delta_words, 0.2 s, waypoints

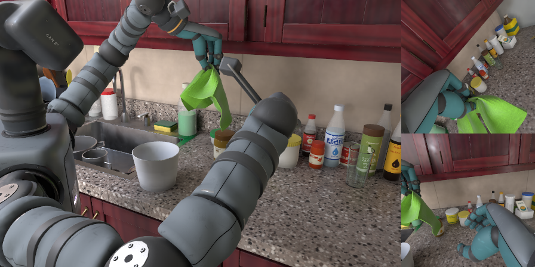R 110 209 603, -29 62 73, 75 -33 58, 40, tips 15 19 124, 21 74 125, 4 74 125, -12 75 122, -28 77 109. L 31 132 776, 22 97 13, -84 26 -48, 0, tips 15 -36 126, 23 -50 126, 4 -51 127, -13 -48 122, -27 -49 109. Camera 1448, 0 36 93, 100 0 0

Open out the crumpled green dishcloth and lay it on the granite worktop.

R left 19 up 12 away 14 tipaway 5 cw 14 tipright 2 close 1t500501500i500500500m500499500r500500500l500500500 L right 8 down 1 away 6 ccw 9t502483495i498509497m501506497r500500500l500500500
